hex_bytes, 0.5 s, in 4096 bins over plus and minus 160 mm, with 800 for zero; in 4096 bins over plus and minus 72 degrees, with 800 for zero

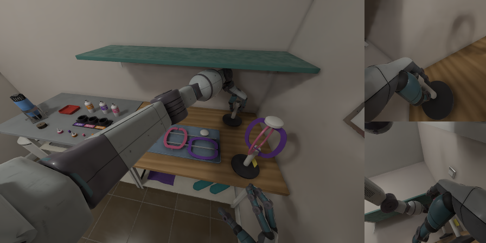R 180 472 127, -47 -8 88, 52 -83 20, 119, tips 21 -14 152, 30 130 154, 6 130 154. L 362 487 677, 3 100 -3, -99 3 10, 13, tips 22 -40 153, 35 -75 155, 8 -72 154. Base. Head 24 41. Camera 597, 0 66 75, 100 0 0

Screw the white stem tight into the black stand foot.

8008008008008008000008008008008008008008008008008098057F3800800800FFF800800800800800800800800800800800800800800
